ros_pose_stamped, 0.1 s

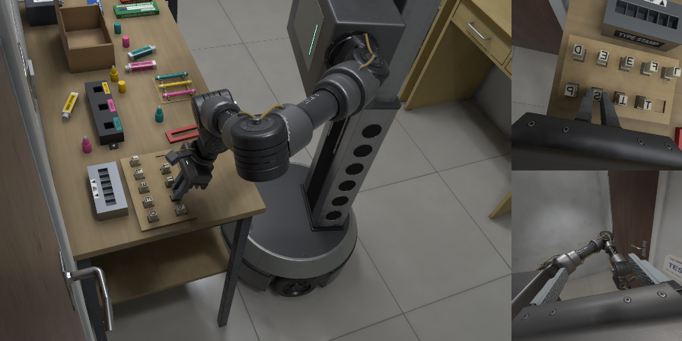R 315 65 495, -4 100 -7, 100 4 6, 110. L 479 332 36, 39 10 -91, 22 -97 -1, 14. Base. Camera 535 1114 1070, -20 -62 -76, -98 14 14
right_pose: {position: {x: 0.3151, y: 0.0647, z: 0.4954}, orientation: {x: -0.490, y: -0.543, z: -0.489, w: 0.476}}
right_gripper: {position: 0.1100}
left_pose: {position: {x: 0.4787, y: 0.3319, z: 0.0361}, orientation: {x: -0.972, y: -0.109, z: -0.205, w: 0.026}}
left_gripper: {position: 0.0142}
base: {forward: 0.0000, left: 0.0000, turn_left: 0.000}

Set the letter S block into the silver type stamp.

left_pose: {position: {x: 0.4788, y: 0.3320, z: 0.0489}, orientation: {x: -0.972, y: -0.109, z: -0.205, w: 0.026}}
left_gripper: {position: 0.0116}
base: {forward: 0.0001, left: 0.0000, turn_left: 0.000}
